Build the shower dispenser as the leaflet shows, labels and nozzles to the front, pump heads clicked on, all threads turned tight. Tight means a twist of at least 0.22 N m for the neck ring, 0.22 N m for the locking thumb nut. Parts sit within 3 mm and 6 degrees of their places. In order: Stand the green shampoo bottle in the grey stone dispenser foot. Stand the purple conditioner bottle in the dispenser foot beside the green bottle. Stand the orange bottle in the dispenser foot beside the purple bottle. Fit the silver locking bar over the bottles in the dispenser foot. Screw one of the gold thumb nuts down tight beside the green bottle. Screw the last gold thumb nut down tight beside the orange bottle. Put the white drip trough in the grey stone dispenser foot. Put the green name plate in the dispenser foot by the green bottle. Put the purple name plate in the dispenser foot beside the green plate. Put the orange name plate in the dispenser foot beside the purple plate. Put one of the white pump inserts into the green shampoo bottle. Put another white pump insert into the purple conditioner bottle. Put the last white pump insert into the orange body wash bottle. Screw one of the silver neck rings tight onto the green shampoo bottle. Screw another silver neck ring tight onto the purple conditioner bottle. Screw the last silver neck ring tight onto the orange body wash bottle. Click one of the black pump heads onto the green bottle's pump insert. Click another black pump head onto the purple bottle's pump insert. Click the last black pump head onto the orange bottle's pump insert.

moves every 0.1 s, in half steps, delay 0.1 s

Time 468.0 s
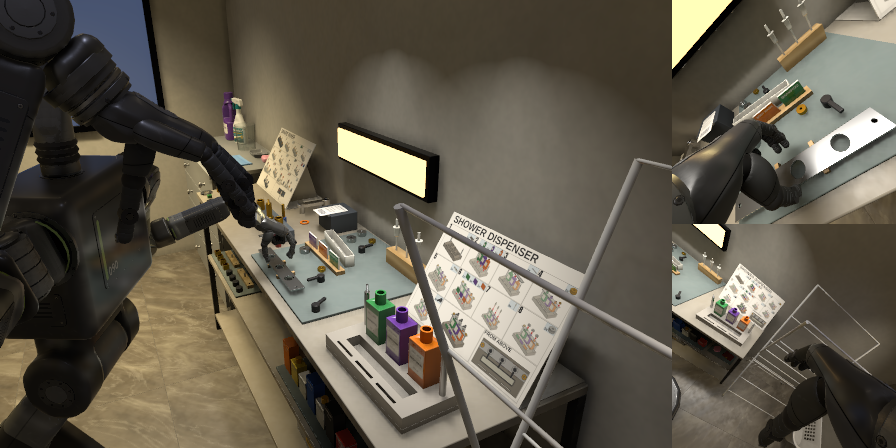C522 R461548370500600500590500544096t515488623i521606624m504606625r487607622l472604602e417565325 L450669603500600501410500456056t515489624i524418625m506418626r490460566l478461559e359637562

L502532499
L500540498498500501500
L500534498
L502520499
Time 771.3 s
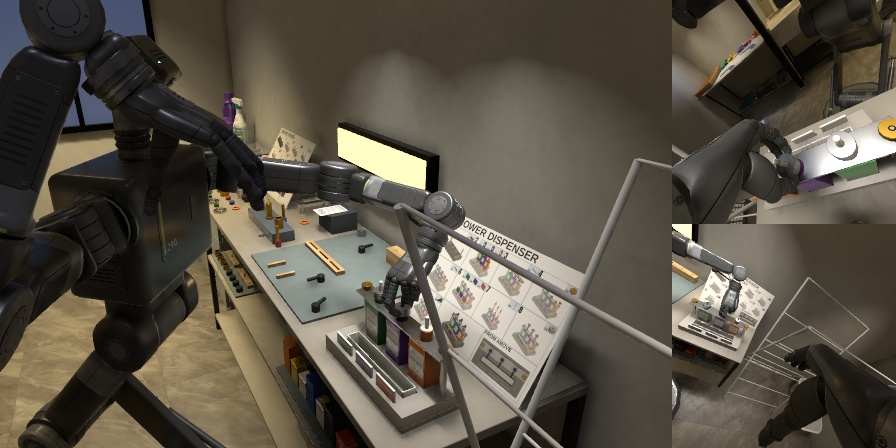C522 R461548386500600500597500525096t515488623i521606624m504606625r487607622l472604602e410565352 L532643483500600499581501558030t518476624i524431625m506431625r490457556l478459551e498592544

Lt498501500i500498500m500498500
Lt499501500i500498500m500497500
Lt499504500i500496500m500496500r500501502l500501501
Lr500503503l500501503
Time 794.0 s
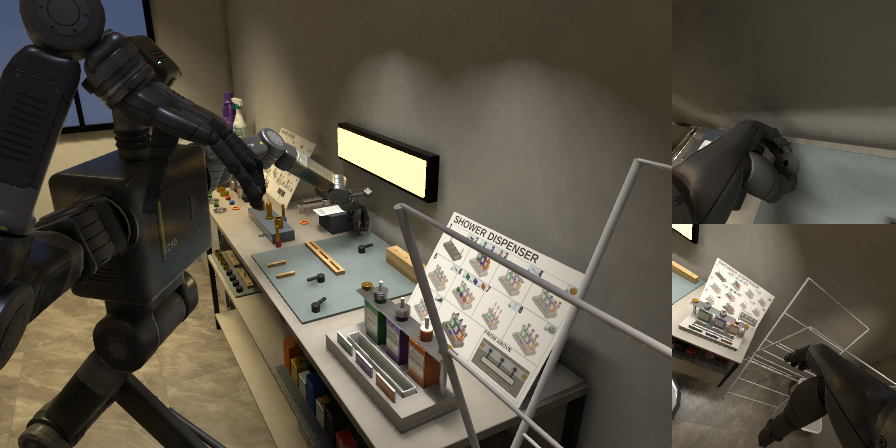C522 R461547387500600500597500525096t515488623i521606624m504606625r487607622l472604602e410565352 L517676672513599495459501409028t515474624i524431626m506431625r490460561l479460555e443586618

L500470498t501487497i499509498r500500497l500500498
L500480498t501488497i499508498m500506498l500500498
Lt501489498m500505499r500499498l500499498
Lt501489498i499507498l500499498
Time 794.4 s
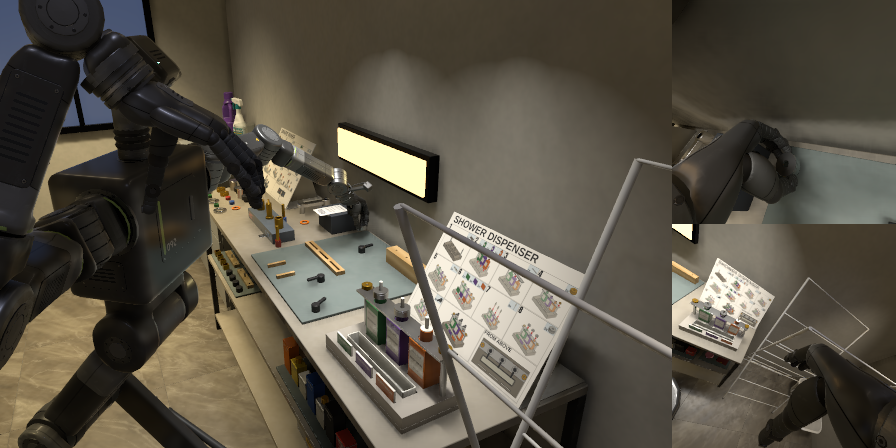C522 R461547387500600500597500525096t515488623i521606624m504606625r487607622l472604602e410565352 L517672672513599495459501409029t515475624i524432626m506431625r490460558l479460553e441585619

Lt501489498m500504499r499499498
L502496494t501489498i499506499l500499499
L507492472500502500500t501490498r500499499
L513488447r500498499l500499499
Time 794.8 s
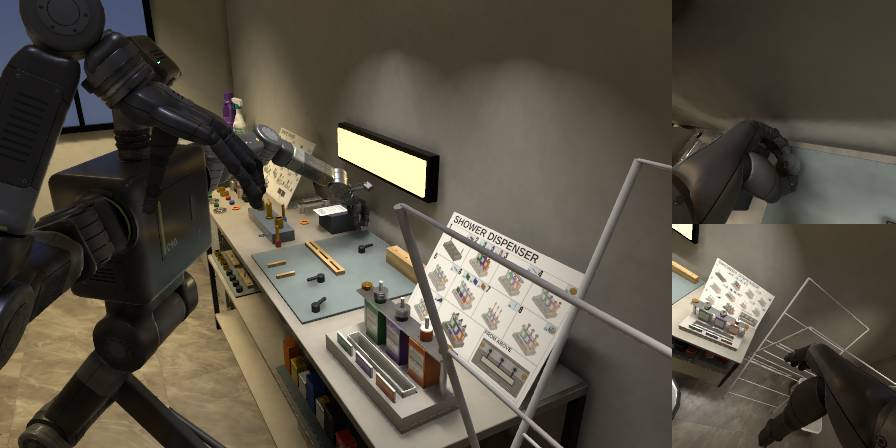C522 R461547387500600500597500525096t515488623i521606624m504606625r487607622l472604602e410565352 L517672670513599495458500409029t515475624i524432626m506431625r490459556l478459551e441584619

L518482419500504500500
L523476401500504500500t501491498m500503499
L523474393500504500500
L525476389500504500500t502490498m500504499
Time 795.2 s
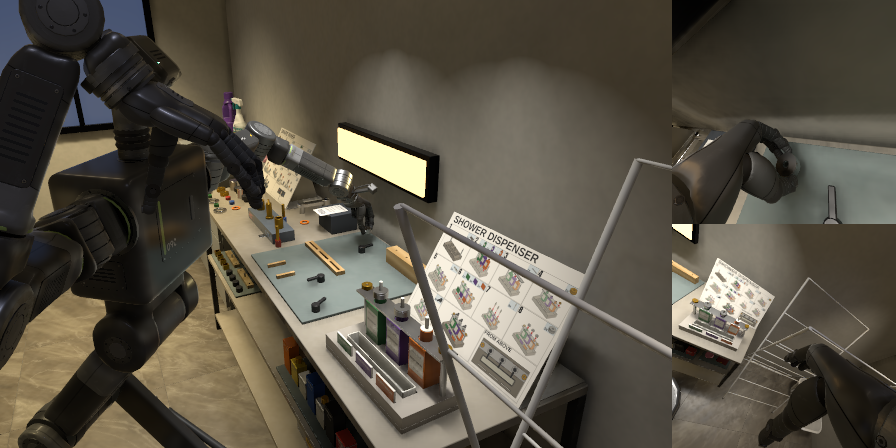C522 R461547387500600500597500525096t515488623i521606624m504606625r487607622l472604602e410565352 L522668651513599495456501410029t515475624i524432626m506431625r490457556l478458551e436582620

L523478393500506500500t502489497i498507498
L525478391t502488497m500505498
L523476391500504502500t501488497
L523476391500506502500t501485497i499509498m500506498
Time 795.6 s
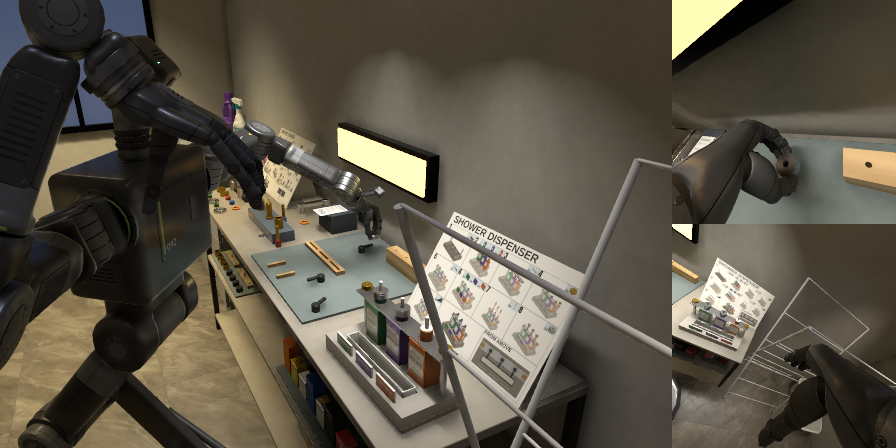C522 R461548387500600500597500525096t515488623i521606624m504606625r487607622l472604602e410565352 L526663628513599495453501412029t515475624i523432626m506431625r490457556l478458550e438582620

L521478393498506500500t501483496i499510498m500507498
L521478393498506500500t501482495i499511497
L521476391500504500500t501488497i499508498m500504499
L521476389500504500500t501490498i499507498e549508482
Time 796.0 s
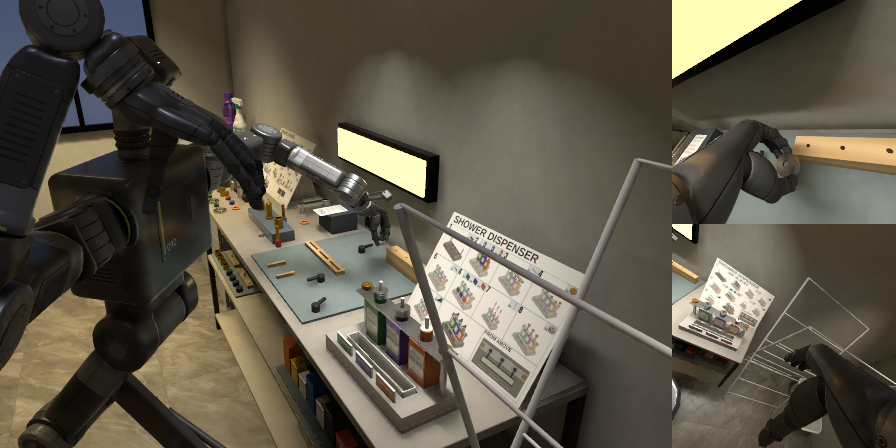C522 R461548387500600500597500525096t515488623i521606624m504606625r487607622l472604602e410565352 L531658605513599494450501413028t515475624i524432626m506431625r490457556l478458550e445584618

L519478391500506500500e553502478
L519478393500506500500
L517478391i499506499
L517476393500504500500
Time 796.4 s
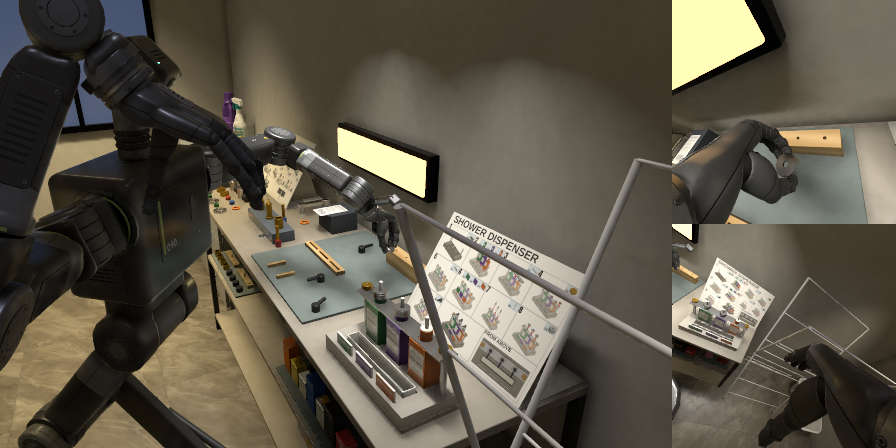C522 R461548387500600500597500525096t515488623i521606624m504606625r487607622l472604602e410565352 L535654581513599494447502415029t515475624i524432625m506431625r490457556l478458550e457585612

L515476393500506500500
L515476391500506500500
L513478390
L513478390500504500500t501490498m500503499e567500441
